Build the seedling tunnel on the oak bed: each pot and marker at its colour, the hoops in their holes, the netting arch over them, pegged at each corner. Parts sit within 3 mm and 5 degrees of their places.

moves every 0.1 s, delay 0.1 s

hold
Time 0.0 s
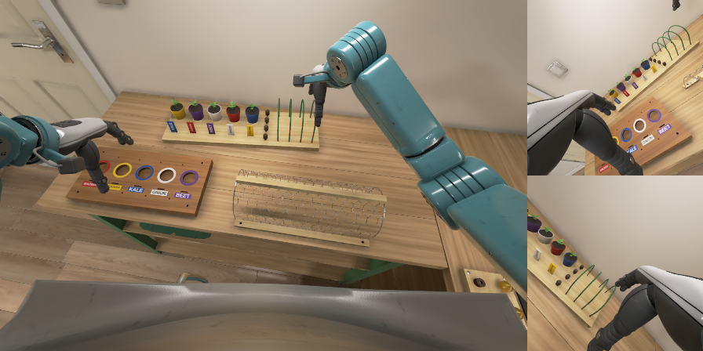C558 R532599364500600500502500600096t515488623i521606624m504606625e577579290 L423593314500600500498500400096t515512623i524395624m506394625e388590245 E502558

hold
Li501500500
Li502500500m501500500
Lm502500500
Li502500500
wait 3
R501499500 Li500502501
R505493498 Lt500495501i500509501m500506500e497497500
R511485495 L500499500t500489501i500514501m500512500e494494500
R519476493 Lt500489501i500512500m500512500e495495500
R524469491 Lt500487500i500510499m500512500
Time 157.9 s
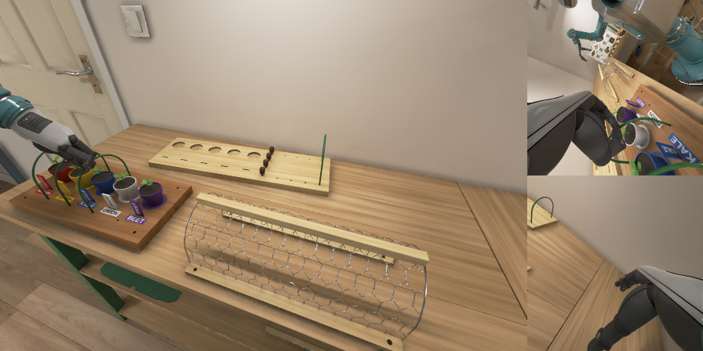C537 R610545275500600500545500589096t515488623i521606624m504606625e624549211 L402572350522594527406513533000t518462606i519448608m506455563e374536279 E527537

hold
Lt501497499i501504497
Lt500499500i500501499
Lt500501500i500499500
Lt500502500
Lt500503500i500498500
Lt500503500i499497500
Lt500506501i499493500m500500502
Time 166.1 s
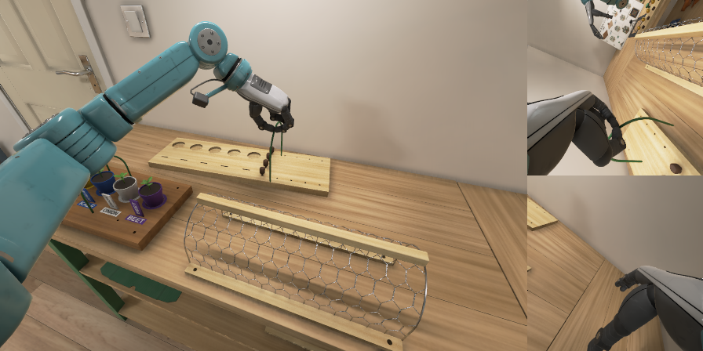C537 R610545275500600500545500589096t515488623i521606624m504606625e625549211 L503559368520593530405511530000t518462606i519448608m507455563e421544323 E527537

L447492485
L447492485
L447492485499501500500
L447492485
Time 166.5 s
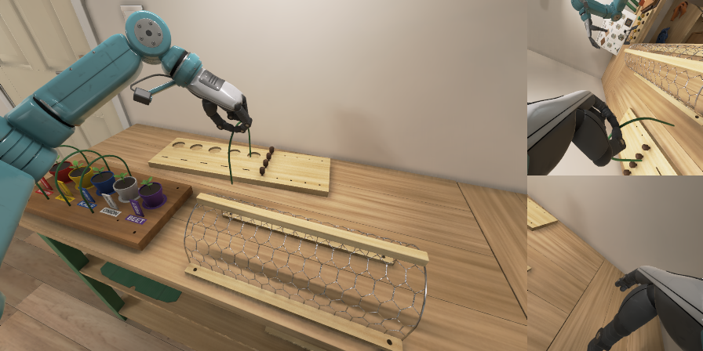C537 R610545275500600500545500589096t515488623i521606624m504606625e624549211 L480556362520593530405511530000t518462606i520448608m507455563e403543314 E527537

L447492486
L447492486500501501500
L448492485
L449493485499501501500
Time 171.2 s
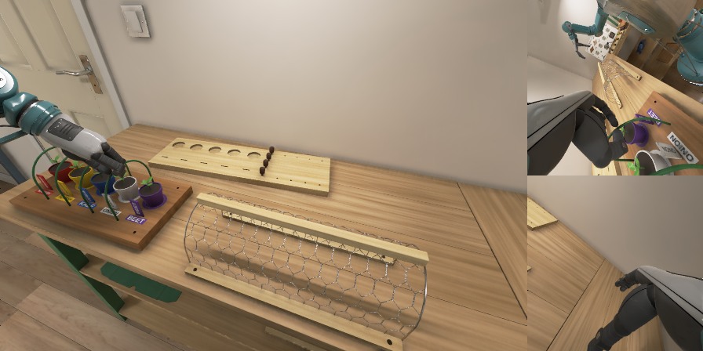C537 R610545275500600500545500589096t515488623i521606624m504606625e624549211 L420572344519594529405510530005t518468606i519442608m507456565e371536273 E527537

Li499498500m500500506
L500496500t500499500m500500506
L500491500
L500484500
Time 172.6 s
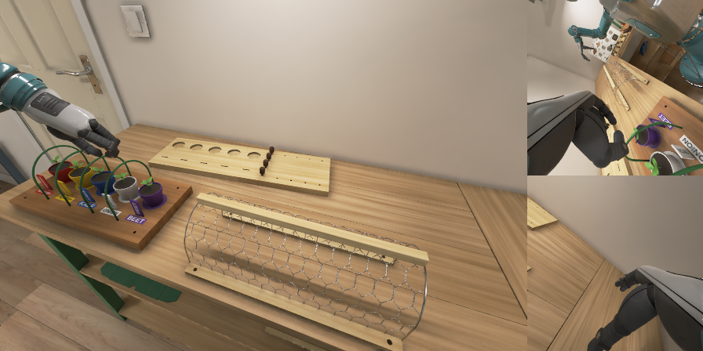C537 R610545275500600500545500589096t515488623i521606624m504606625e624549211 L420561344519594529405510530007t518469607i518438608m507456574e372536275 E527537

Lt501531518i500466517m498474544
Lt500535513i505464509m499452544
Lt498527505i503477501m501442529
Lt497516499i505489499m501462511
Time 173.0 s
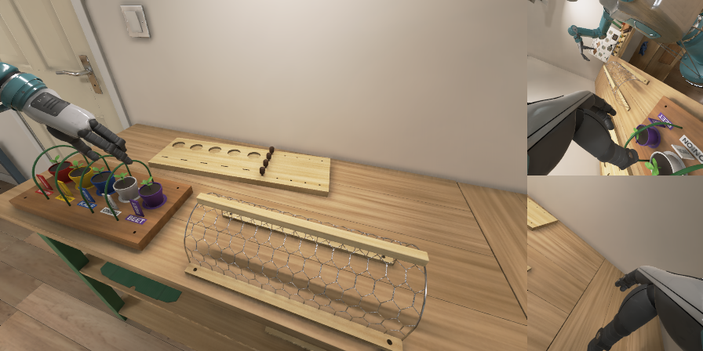C537 R610545275500600500545500589096t515488623i521606624m504606625e624549211 L420561344519594529405510530072t518500625i520401625m505425621e372536275 E527537

Lt497509498m502479501
Li503498500
hold
Lm500498500
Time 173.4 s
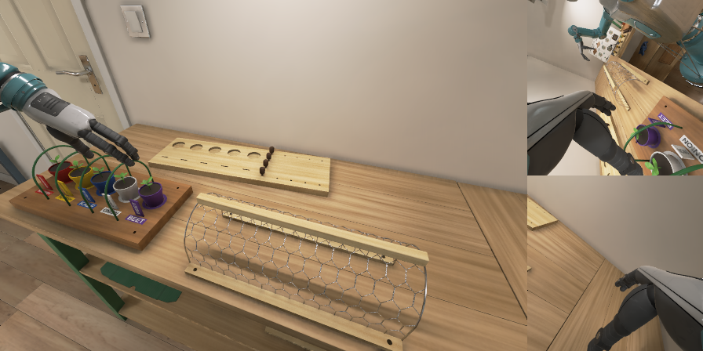C537 R610545275500600500545500589096t515488623i521606624m504606625e624549211 L420561344519594529405510530096t515512623i523394624m507395625e372536275 E527537

L503500499499498500500t500490501i500510501m500506500
L510500497499495500500t500484501i500512501m500512500
L519500493498492500500t500484501i500511500
L528500490497488500500t500487500i500511500m500512500
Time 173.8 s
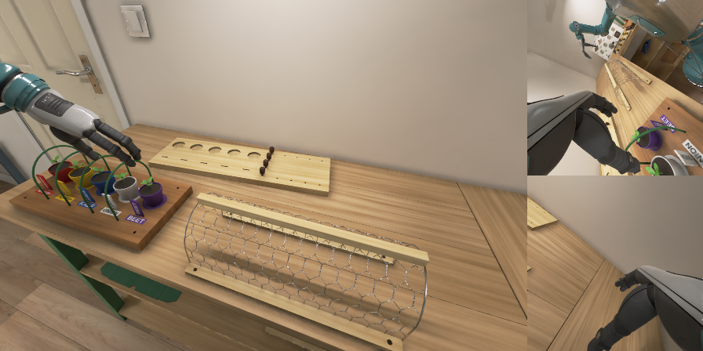C537 R610545275500600500545500589096t515488623i521606624m504606625e625549211 L423561343518594529404510525083t515501624i524405626m507402625e372536274 E527537

L534500488496485499500t500487500i500512500m500512500
L536500486496483499500t500486500i500513500m500512500
L537500486496482499500t500487500i500512500m500512500
L538501486495482498500t500489500i500512500m500512500
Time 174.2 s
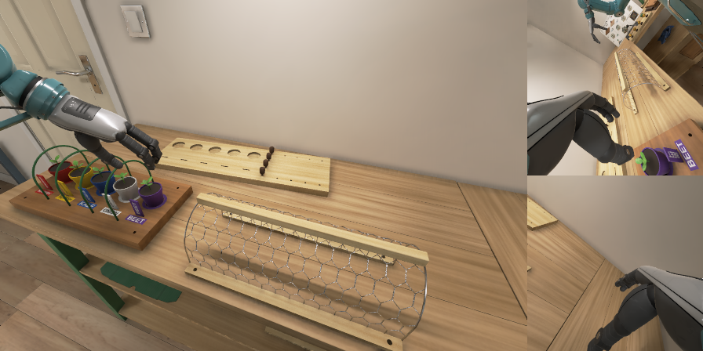C537 R610545275500600500545500589096t515488623i521606624m504606625e625549211 L439561337510596526401511498050t515484624i524420625m507418625e371533270 E527537

L538500487495483498500i500507500m500512500e502499506
L538500487495483499500t500499500i500505500m500505500e504500513
L538501487495483499500t500498500i500503500m500504500e506502519
L538501486495482498500t500498499m500502499e510505526
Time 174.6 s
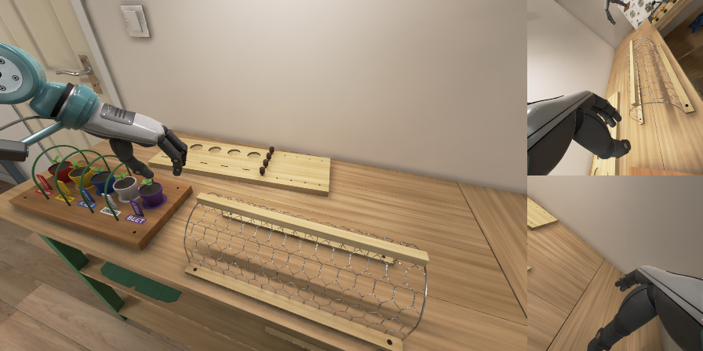C537 R610545275500600500545500589096t515488623i521606624m504606625e624549211 L455562331505597522404511473035t515478624i524428625m507428625e372533275 E527537

L538501486496482498500t501486497i499508499m499507498e515512535
L538500487496482499500t500499500i500501500m500501500
L538500487495482499500t501491498i500505499m500505499
L537500488495482498500t499506501i501497500m500498501
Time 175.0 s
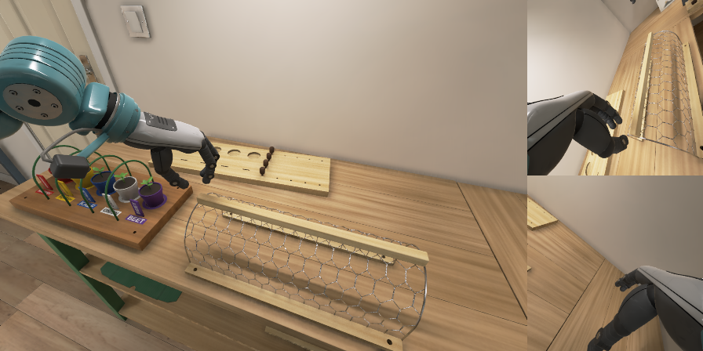C537 R610545275500600500545500589096t515488623i521606624m504606625e625549211 L469562326502598518413511451024t516471623i523433625m506432624e378538288 E527537

L537500488495482498500
L538500487495482499500t499506502m500497501
L538500486496482499500
L538500486496482499500e564491534
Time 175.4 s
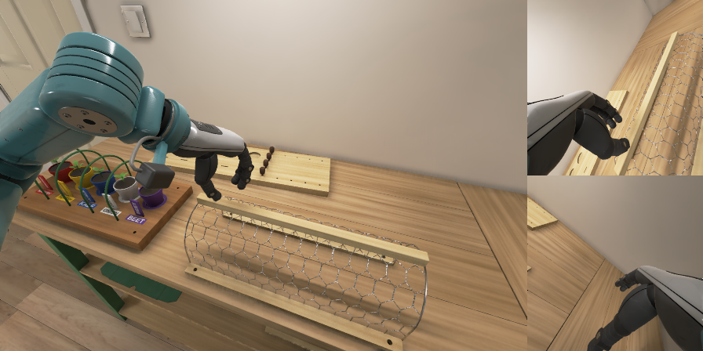C537 R610545275500600500545500589096t515488623i521606624m504606625e625549211 L485562320501599511429508430030t515476624i524431625m506431625e400547312 E527537

L538501486496482500500e559479526
L537501487496483500500e555474518
L536501487495483499500e550472511
L534500488495484499500e545470505
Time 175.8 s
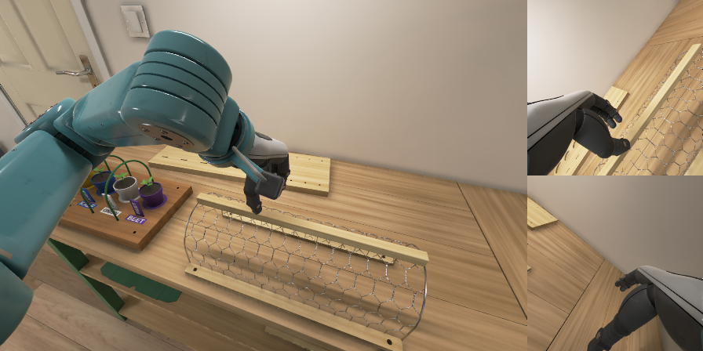C537 R610545275500600500545500589096t515488623i521606624m504606625e624549211 L501562315499600505450504414031t515476625i524430625m506430625e426541324 E527537

L528500490497487499500e538474500
L520500492498491499500e525483499
L511500496499494499500e514490499
L504500499
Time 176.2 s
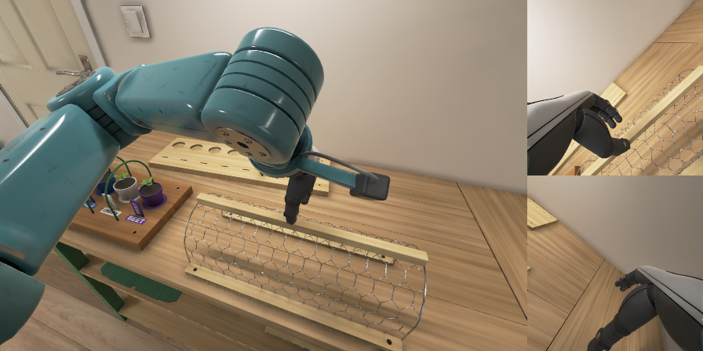C537 R610545275500600500545500589096t515488623i521606624m504606625e624549211 L512562311500600500466500406031t515476625i524430625m506430625e443529325 E527537

hold
hold
hold
hold
L501506500e497498500
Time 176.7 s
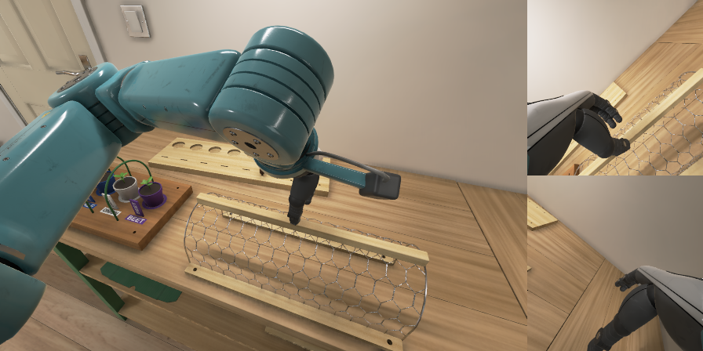C537 R610545275500600500545500589096t515488623i521606624m504606625e625549211 L512562311500600500467500406031t515476625i524430625m506430625e443529325 E527537

L502512500499500500500e496495499
L502516499e495492499
L501516499e496493499
L500514500e497496499
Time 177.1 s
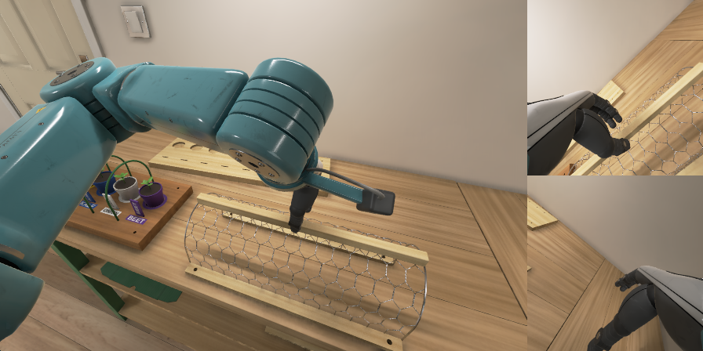C537 R610545275500600500545500589096t515488623i521606624m504606625e625549211 L513568310500600500467500406031t515476625i524430625m506430625e442527325 E527537

L500511500e497498500
L500507500e498498500
Le500500500
hold
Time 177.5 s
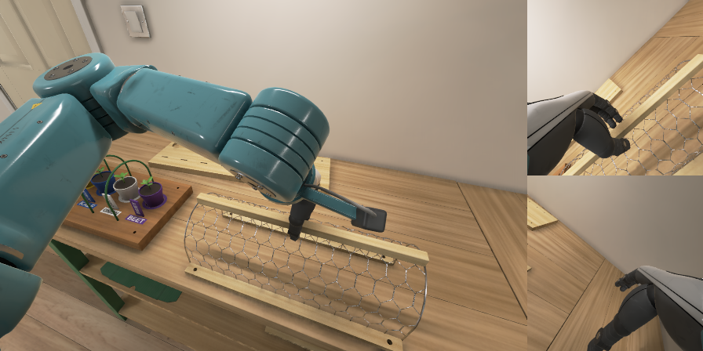C537 R610545275500600500545500589096t515488623i521606624m504606625e624549211 L513572310500600500467500406031t515476625i524430625m506430625e441526324 E527537

hold
Lt500493500i500504500m500505500
hold
Lt500493500m500505500
Lt500494500i500504500m500505500
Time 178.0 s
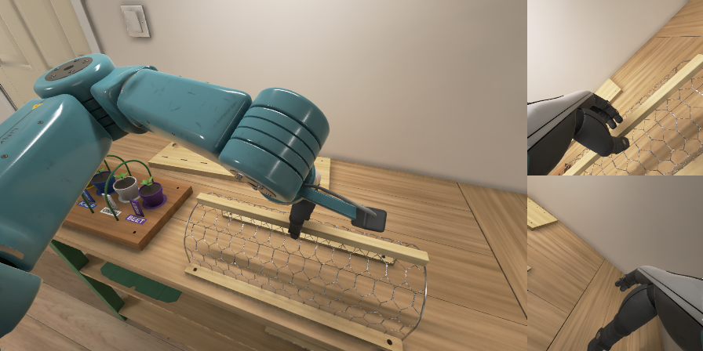C537 R610545275500600500545500589096t515488623i521606624m504606625e624549211 L513571310500600500467500406024t515472625i524433625m506434625e441526324 E527537

Lt500495499i500504500m500505500
Lt500495499i500504500m500505500
Lt500500499i500504501m500505500
Lt500501500i500504501m500500499
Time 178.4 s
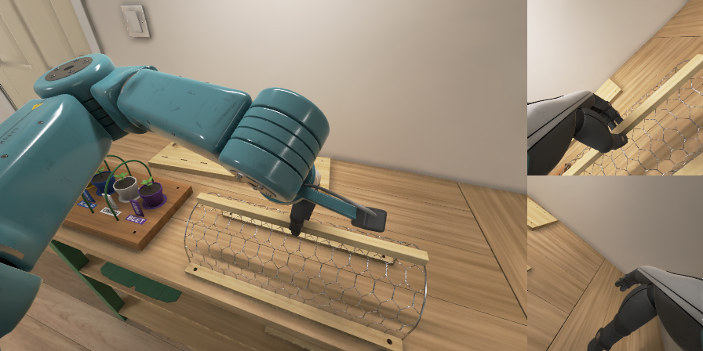C537 R610545275500600500545500589096t515488623i521606624m504606625e625549211 L513571310500600500467500406014t515467625i524437625m506438626e441526324 E527537

Li500505500m500500499
Li500505499
Lt501492498i499505498m500505499
Lt502483495i498508497m499509497
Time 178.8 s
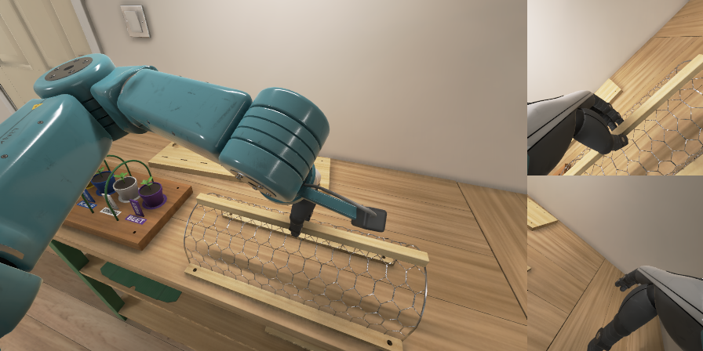C537 R610545275500600500545500589096t515488623i521606624m504606625e624549211 L513571310500600500467500406014t515469625i525441626m506439625e441526324 E527537

Lt502477492i498510496m499511496
Li498510496
L500494500e498494499
L499484500i498510496e496481495
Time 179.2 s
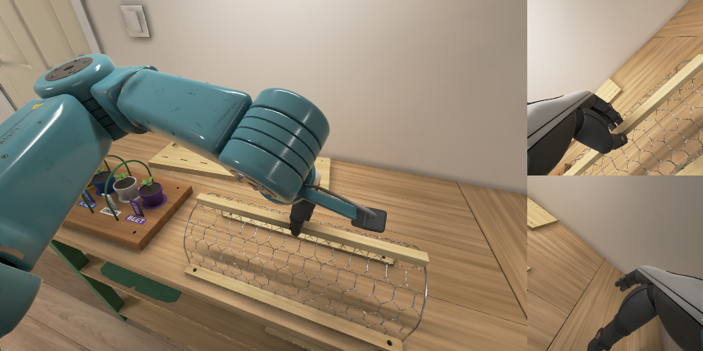C537 R610545275500600500545500589096t515488623i521606624m504606625e624549211 L513571310500600499467499406011t515467624i524441625m506441625e441526324 E527537

L498472501e493475493
L497462501e492477492
L494457502e488474490
L490457503e482471487
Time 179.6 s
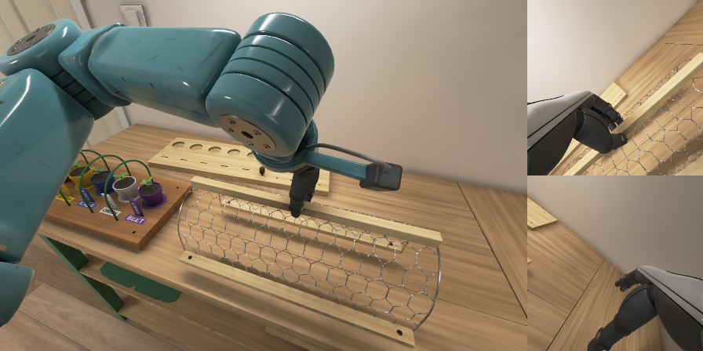C537 R610545275500600500545500589096t515488623i521606624m504606625e624549211 L512559311500600500467500406011t515467624i524442625m506441625e439517322 E527537

L487461505e481478488
L483466507
L479471509
L475475510
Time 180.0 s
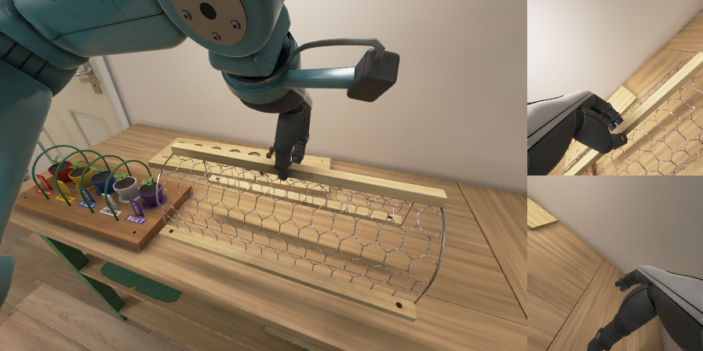C537 R610545275500600500545500589096t515488623i521606624m504606625e624549211 L505543313500600499467500406011t515467624i524442625m506441625e431509317 E527537

L471481511501500500500
L468487513
L463492515
L459495516500499500500
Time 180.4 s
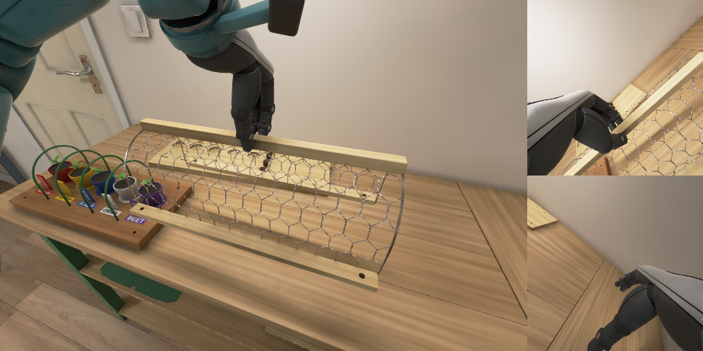C537 R610545275500600500545500589096t515488623i521606624m504606625e624549211 L492536318500600500467500406011t515467624i524442625m506441625e419510314 E527537

L458497517e460516486
L458498517
L457498517
L457498517
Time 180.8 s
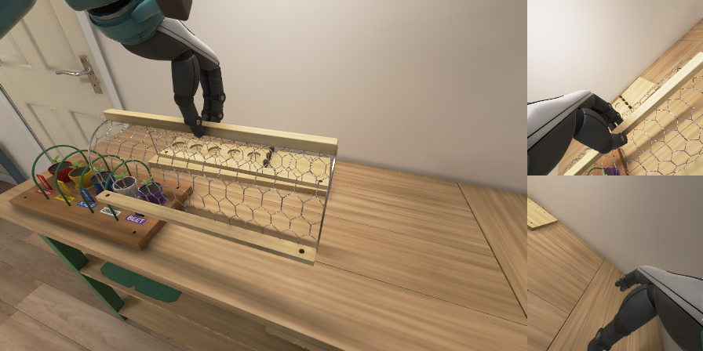C537 R610545275500600500545500589096t515488623i521606624m504606625e624549211 L474535325501600500468500405011t515467624i524442625m506441625e402517309 E527537

L457498517
L457498517
L457498517
L458498517
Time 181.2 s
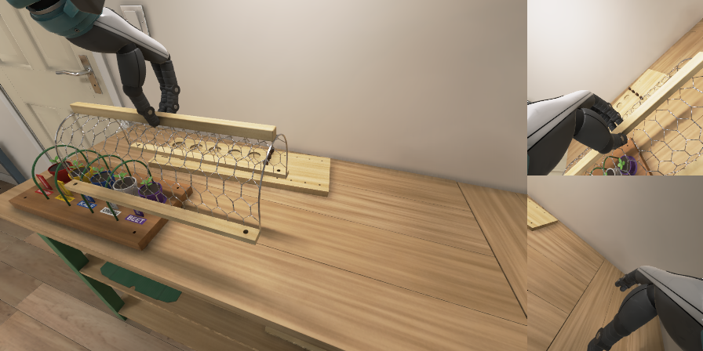C537 R610545275500600500545500589096t515488623i521606624m504606625e625549211 L453534333501600500468500405011t515467624i524442625m506441625e387529299 E527537

L458497517501499500500
L457498517
L457498516i498510497m500511495
L457498517
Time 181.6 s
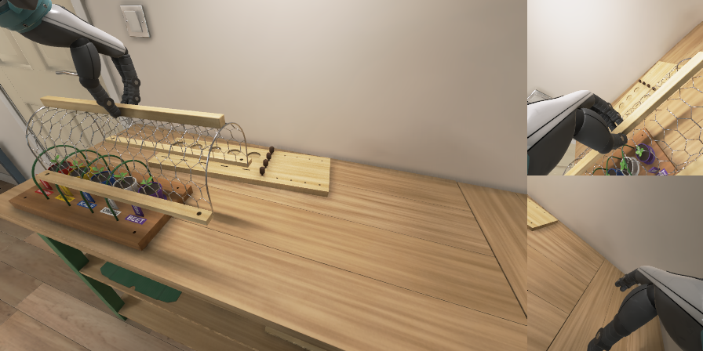C537 R610545275500600500545500589096t515488623i521606624m504606625e625549211 L437533340501600501468501405011t515467624i524442625m506441625e382534293 E527537

L458498517
L458498517
L457498517
L457499517
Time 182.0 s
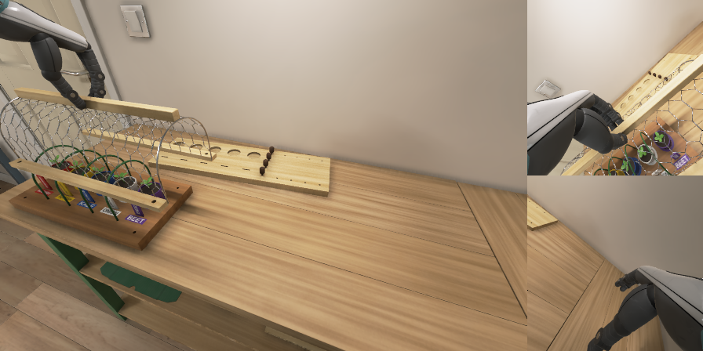C537 R610545275500600500545500589096t515488623i521606624m504606625e625549211 L419533347501600501468501405011t515467624i524442626m507441625e378537288 E527537

L458502516
L460505516
L465509514
L473514511
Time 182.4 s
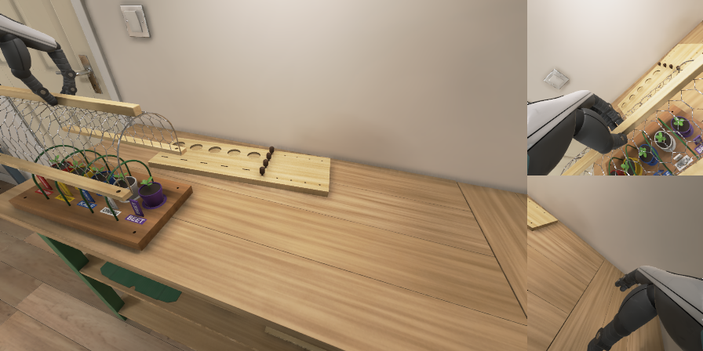C537 R610545275500600500545500589096t515488623i521606624m504606625e625549211 L401534354501600500468501405011t515467624i524442626m507441625e377539286 E527537

L481517507501499501500
L490517504
L496513501
L499505500
